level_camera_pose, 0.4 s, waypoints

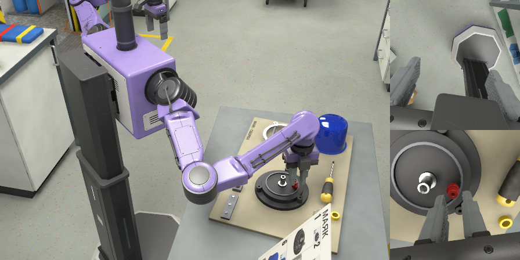R 287 929 941, 2 100 -1, 99 -2 12, 23. L -177 749 1630, 0 100 0, 59 0 -81, 94. Base. Camera 1864, -2 61 79, 100 3 0
R572732485502600499599498512023 L456687658500600500559500419094 B500500500

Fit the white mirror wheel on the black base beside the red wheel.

R578726450501600499596499471028 L456687657
